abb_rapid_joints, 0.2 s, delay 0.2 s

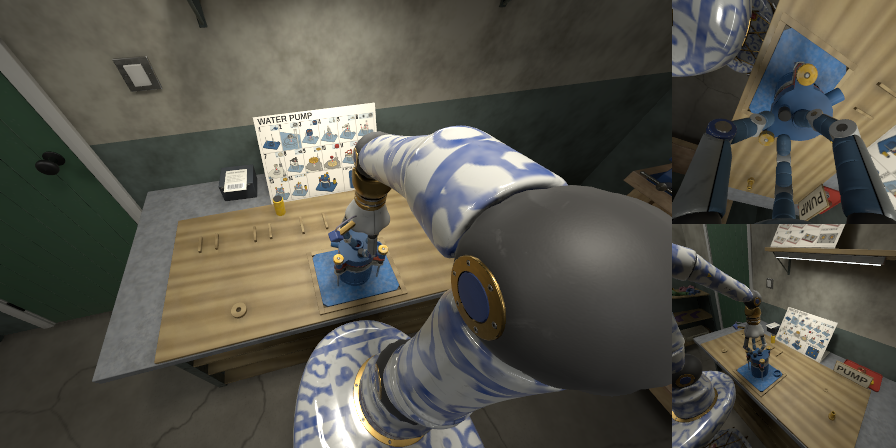R joints 12 -9 6 129 1 58 -4, 346 -24 198, 2 0 -100, 100 -3 2, 26, tips 0 -21 147, 19 11 147, -18 10 147. Torso joints 525. Base. Camera 14 131 705, 62 -17 -77, -26 -97 0
MoveAbsJ [11.8,-8.5,6.4,129.2,1.1,58.3,-4.2], vmax, fine, tool0;
g_MoveTo 26.1;
Set_thumb [0.0,-21.3,146.8];
Set_index [18.7,10.8,147.0];
Set_middle [-17.8,9.8,146.5];
Set_torso [524.8];
Set_base [0.0,0.0,0.0];

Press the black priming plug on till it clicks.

MoveAbsJ [11.7,-8.7,6.5,128.6,0.9,59.2,-3.8], vmax, fine, tool0;
g_MoveTo 22.5;
Set_thumb [0.0,-18.3,146.9];
Set_index [15.7,8.8,147.0];
Set_middle [-14.9,8.6,146.8];
Set_base [0.0,-0.1,0.0];
